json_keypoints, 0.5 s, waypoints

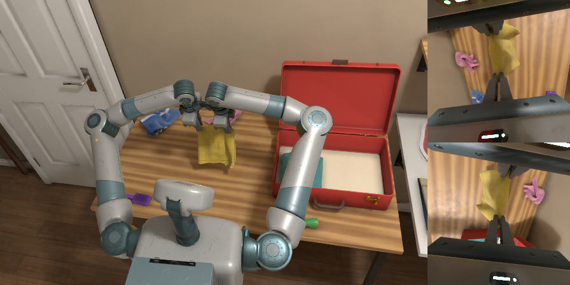R 594 -44 1031, 31 -3 -95, 95 -6 31, 7. L 603 76 1032, 31 -2 -95, -95 7 -31, 7. Base. Camera -439 -251 2050, 67 18 -72, 14 -98 -11
{"right": {"points": [556.4, -39.9, 1144.9, 580.7, -42.8, 1026.7, 606.7, -44.4, 1035.2]}, "left": {"points": [566.6, 78.1, 1145.9, 590.4, 76.8, 1027.6, 616.1, 75.1, 1035.8]}, "base": [0.0, 0.0, 0.000]}

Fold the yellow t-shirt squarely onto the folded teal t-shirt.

{"right": {"points": [564.8, -83.6, 1205.0, 598.3, -86.9, 1089.2, 621.2, -88.3, 1098.5]}, "left": {"points": [576.3, 34.2, 1204.5, 608.8, 32.5, 1088.3, 632.3, 30.9, 1097.6]}}
